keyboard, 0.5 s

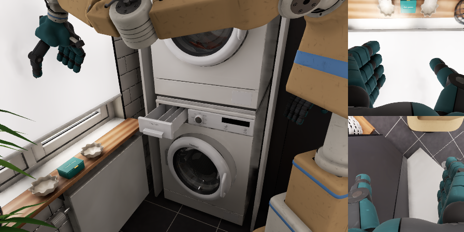R 632 543 1035, 0 100 0, -95 0 -31, 156, tips 0 -96 181, 43 93 184, 14 93 184, -14 93 184, -43 93 184. L -447 212 856, -40 89 20, -45 0 -89, 106, tips 0 68 181, 43 -64 184, 14 -64 184, -14 -64 184, -43 -64 184. Camera 1424, -2 46 89, 100 5 0

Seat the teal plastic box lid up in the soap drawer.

R> f48 L> d1 f48
